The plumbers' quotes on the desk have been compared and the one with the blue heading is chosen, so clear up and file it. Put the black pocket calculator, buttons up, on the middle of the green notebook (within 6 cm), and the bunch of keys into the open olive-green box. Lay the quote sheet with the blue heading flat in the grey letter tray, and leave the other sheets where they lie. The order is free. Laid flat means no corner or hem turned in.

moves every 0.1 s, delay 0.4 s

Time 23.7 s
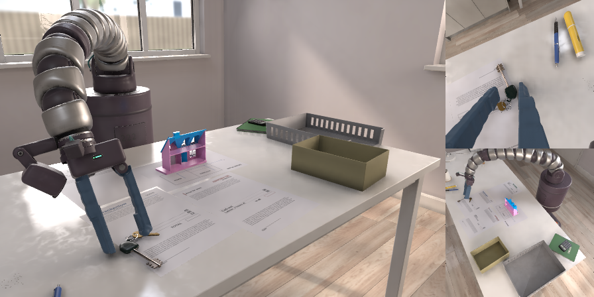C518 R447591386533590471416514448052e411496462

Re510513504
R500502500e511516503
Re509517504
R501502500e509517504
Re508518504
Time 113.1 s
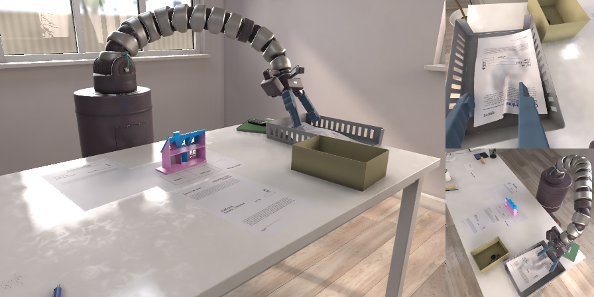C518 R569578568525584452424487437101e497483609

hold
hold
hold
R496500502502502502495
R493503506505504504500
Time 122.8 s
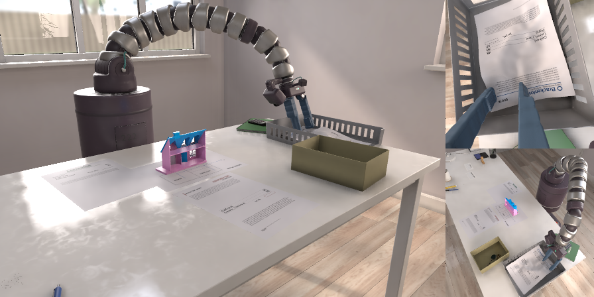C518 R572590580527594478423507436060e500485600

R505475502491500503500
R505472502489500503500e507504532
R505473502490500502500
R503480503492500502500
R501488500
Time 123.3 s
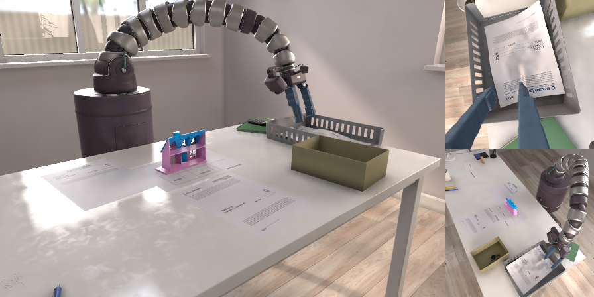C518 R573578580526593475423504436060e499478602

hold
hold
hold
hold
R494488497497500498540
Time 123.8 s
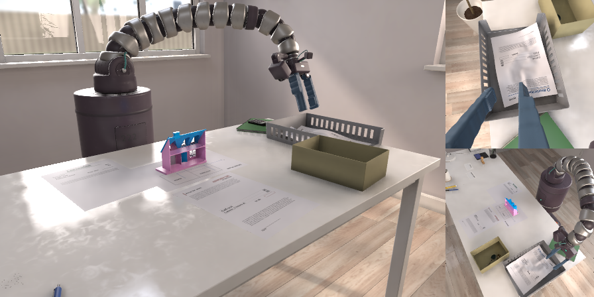C518 R575567581522590462424492436060e501478612

R489479494494498495540
R485473494493497494540e473478498
R484470493493497494540e472480495
R485470492493497494500e473481489
R484472492493497495500e479478481
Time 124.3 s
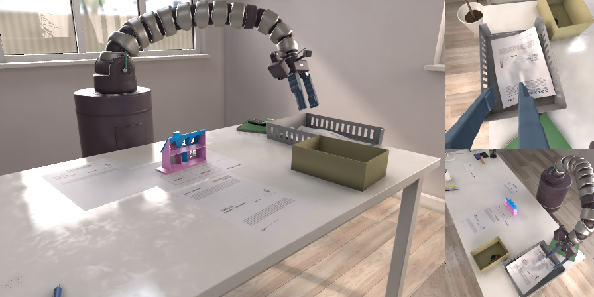C518 R575566580523589460423491436061e500477613

R484472491492498495500e484477478
R484473490493499495500
R486476490494499496500
R489480490496499498500
R493488492498501500500
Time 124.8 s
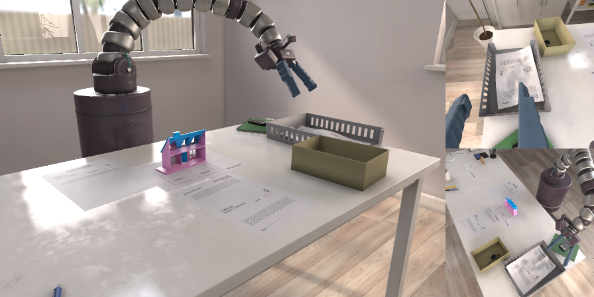C518 R568552577538579452427493432115e485464606

hold
R498499498500501501500
hold
hold
hold
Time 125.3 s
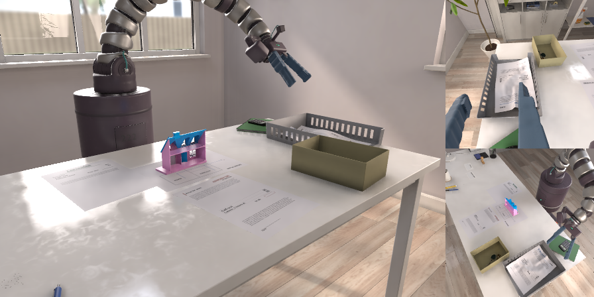C518 R562541575546570446430492429115e479456596

hold
R499498500
hold
hold
R498498500
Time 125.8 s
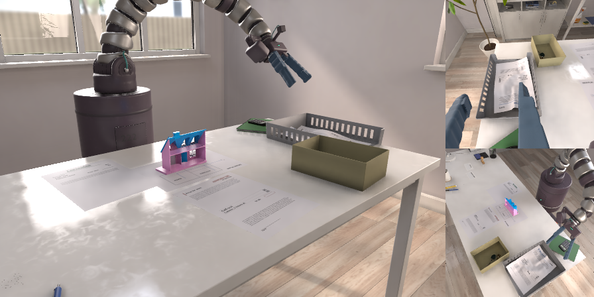C518 R562541574545571446429491430115e479456597

hold
hold
hold
hold
hold
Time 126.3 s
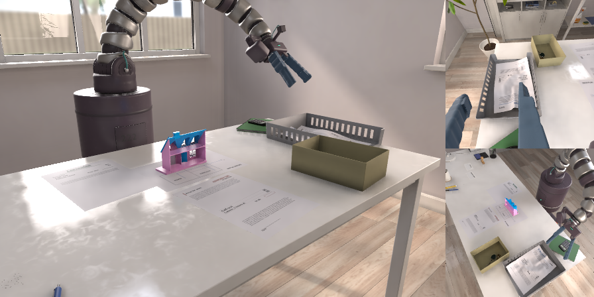C518 R562541574545571446429491430115e479456597

done
